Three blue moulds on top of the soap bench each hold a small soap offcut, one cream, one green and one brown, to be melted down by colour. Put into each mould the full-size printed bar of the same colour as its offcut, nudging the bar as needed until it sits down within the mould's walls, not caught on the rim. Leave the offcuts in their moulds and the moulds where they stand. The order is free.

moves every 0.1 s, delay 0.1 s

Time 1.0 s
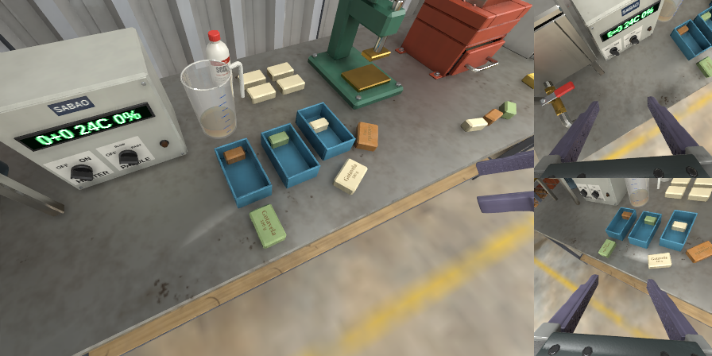C559 R566561284437575522562530573080e594504218 L401545261500591541600501497080e410492181

hold
R499500500
R496501500501498500500
R491502501502494500500
R485503501504489500500
R478504501506485500500
R472505500508481499500e495509512
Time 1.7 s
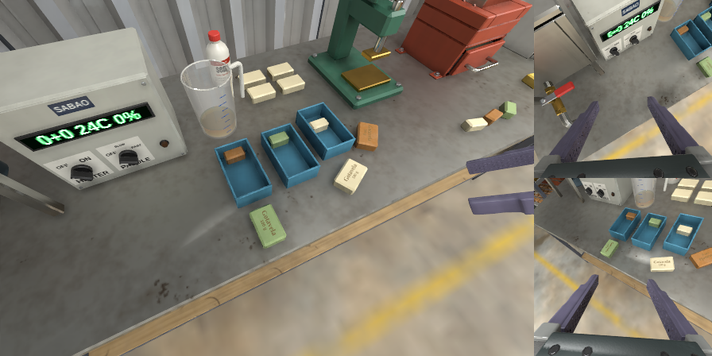C559 R562562284436574519556528578080e594505219 L401545261500591541600501497080e410492181

R467505500511476499500e494511515
R463505499513472499500e494512518
R461504498515468499500e494512521
R458503497517464499500e493511525
R458503496519461499500e492510527
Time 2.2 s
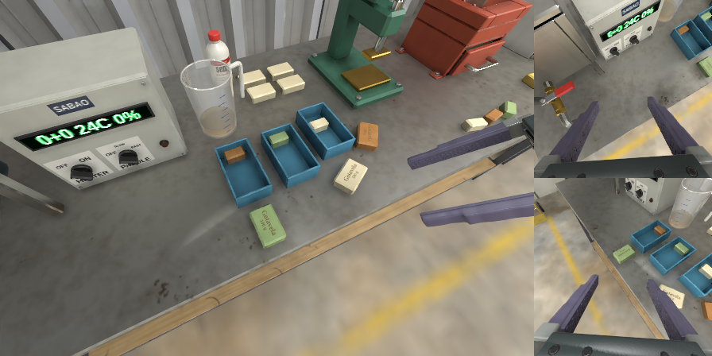C559 R546564284432573505517510598080e592510227 L401545261500591541600501497080e410492181

R459503495522457499500e491509530
R462502495524455499500e490508531
R465501494526452499500
R469502495527449499500
R476503496528447498500
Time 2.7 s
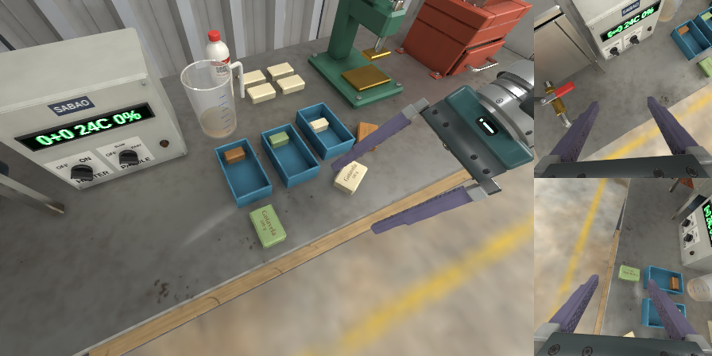C559 R526566282439577484446474580080e587514242 L401545261500591541600501497080e410492181

R482503498529446497500
R489504500529445496500
R495504505528444494500e490493534
R502504510527443492500e492489535
R508503514525443491500e492487533
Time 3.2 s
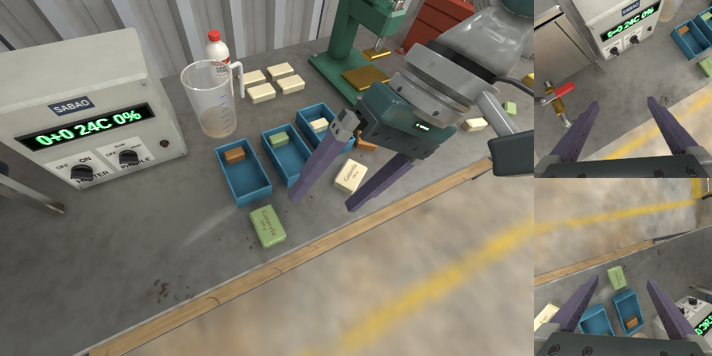C559 R517568281464591478409461487080e582513259 L401545261500591541600501497080e410492181

R514502518523444489500e493485529
R518500523522446486500e494483527
R521498527520448484500e495482526
R524496529518450482500e496482523
R527493531515453480500e498481521
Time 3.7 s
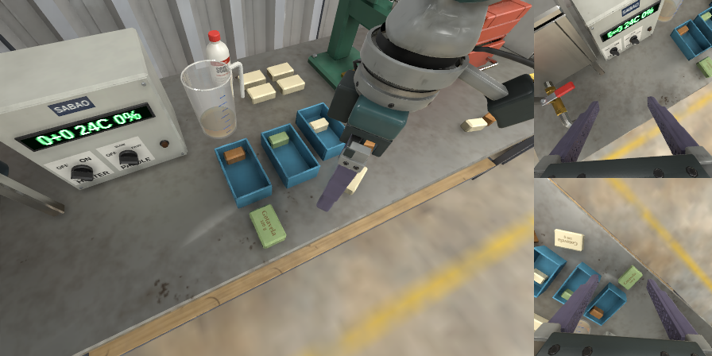C559 R524568291498600499459499409080e578506273 L401545261500591541600501497080e410492181

R527490532513457479500e499480518
R527488532511461478500e499481516
R526486531510464478500e500482513
R525485529508468478500e501482512
R524484527507472479500e501483510
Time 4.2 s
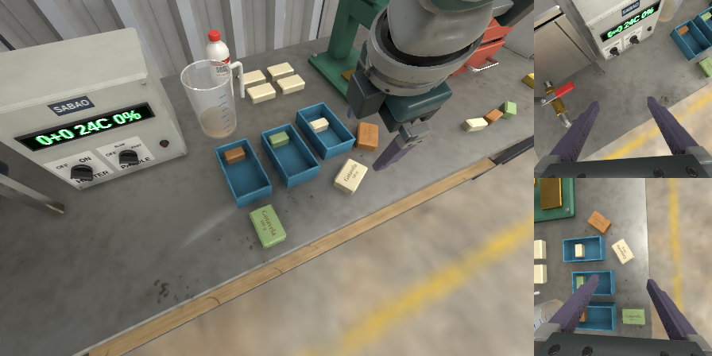C559 R538563307523593530535521409080e578496282 L401545261500591541600501497080e410492181

R522484523505476480500e501485508
R521485520504480481500e502487506
R518486518503484483500e501489505
R514488515503487486500e501491504
R512490511502490489500e502493502
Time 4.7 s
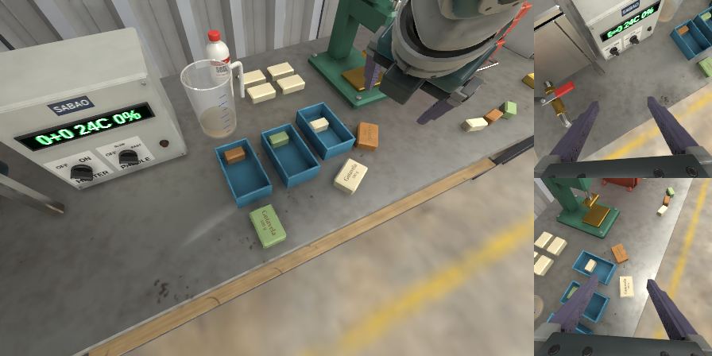C559 R549555319537578550575507434080e579488286 L401544261500591541600501497080e410492181

R509493508501493492500e502495501
R505495505501496495500e500497501
R502498503501498497500
R500499500500499499500
hold
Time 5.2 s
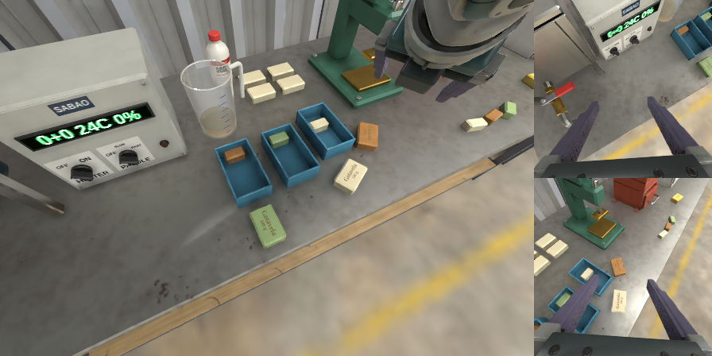C559 R552552322540573555581500441080e579486287 L401545261500591541600501497080e410492181

R500500500
hold
R500501500 L500501500
R500504500e500504500 L500504500e500504500
R500511500e500510500 L500510500e500511500
R500518500e500518500 L500517500e500518500
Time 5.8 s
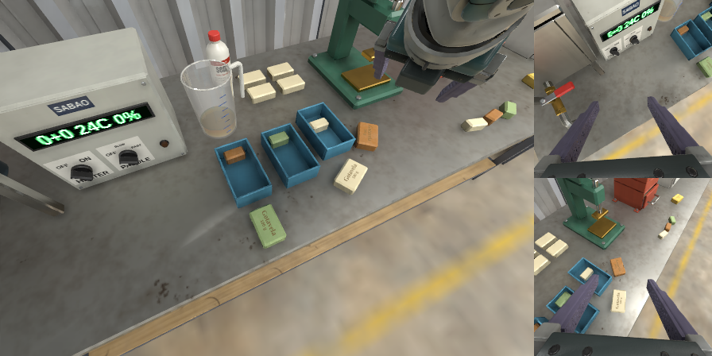C559 R552553322540573555581500441080e579487287 L401545261500591541600501497080e410493181

R500523500e499522500 L500523500e500522500
R500527500e499525500 L500528500e501524500
R500528500e499525500 L500528500e501525500
R500525499e499524500 L500525500e501524500
R500521500e500522500 L500521500e500522500
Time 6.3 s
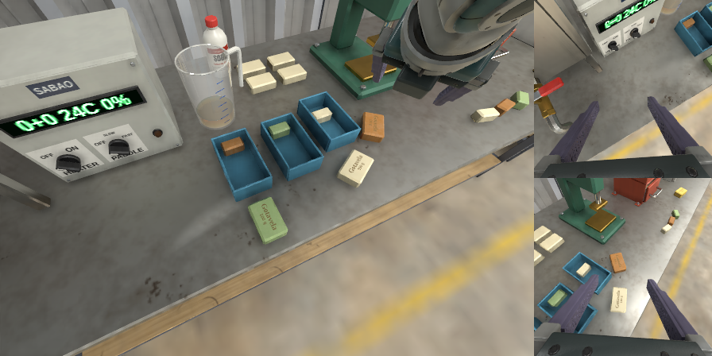C559 R554554320540573555581500441080e580487285 L402546259500591541600501497080e412493179

R500521500e500522500 L500521500e500521500
R500522500e500522500 L500522500e500522500
R500522500e500522500 L500523500e500522500
R500522500e500522500 L500523500e500522500
R500521500e500522500 L500521500e500521500
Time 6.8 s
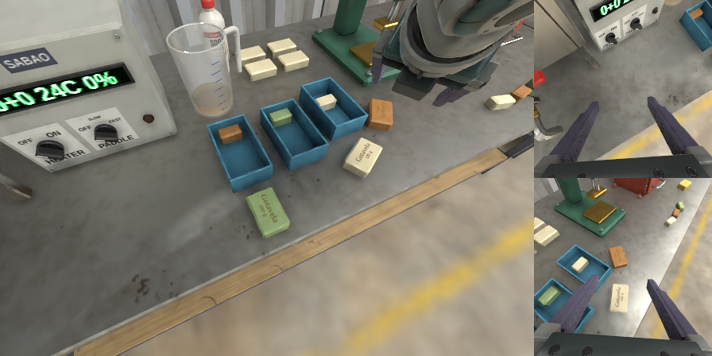C560 R552555320539573556582500442080e579489285 L401547257500591541600501498080e412495178

R500521500e500521500 L500520500e500521500
R500520500e500520500 L500519500e500521500
R500520500e500520500 L500520500e500521500
R500520500e500521500 L500521500e500521500
R500519500e501521500 L500520500e499520500
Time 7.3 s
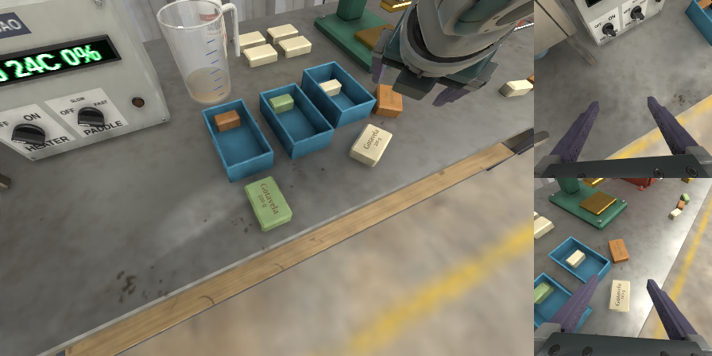C558 R553552320540573555581500441080e579485285 L401545259500591541600501497080e411491179

R500514500e502518501 L500514500e498518499
R500508500 L500507500
L500502500
hold
hold
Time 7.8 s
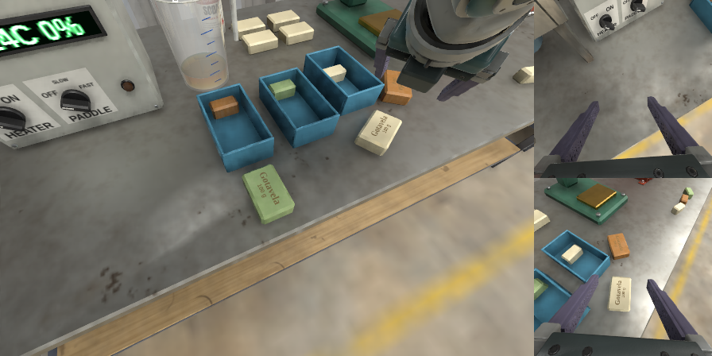C559 R555547318540573555581500441080e582481283 L404539257500591541600501497080e413487178

hold
R500512501
R500524501
R501531501
R501532501
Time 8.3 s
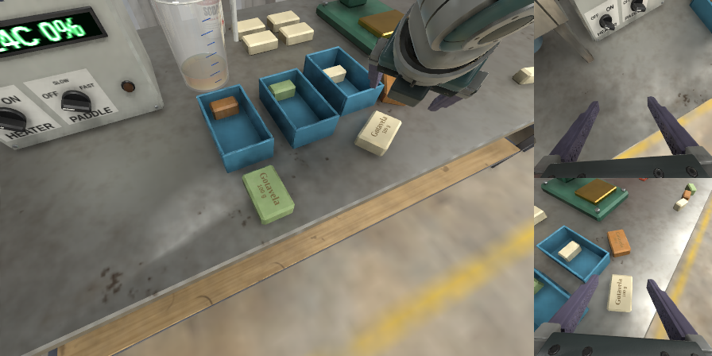C559 R553555320540573555581500441080e579484284 L402541258500591541600501497080e411488179

R501532502
R501532502
R501529501
R501525500
R500515500
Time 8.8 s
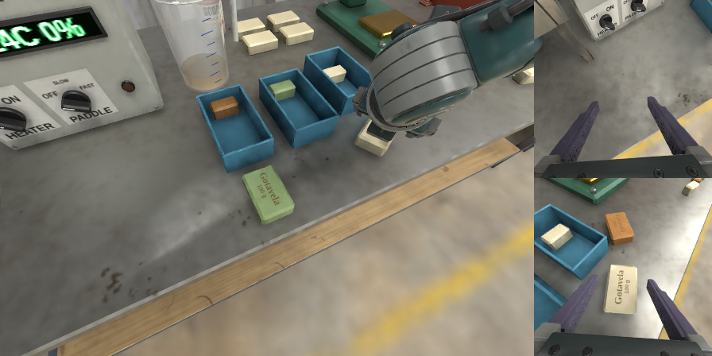C559 R554570321540573555581500441080e574492282 L402541258500591541600501497080e411488179

hold
R500501500
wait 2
R500500500500500500460
R500500500500500500460
R500500500500500500460
R500500500500500500460
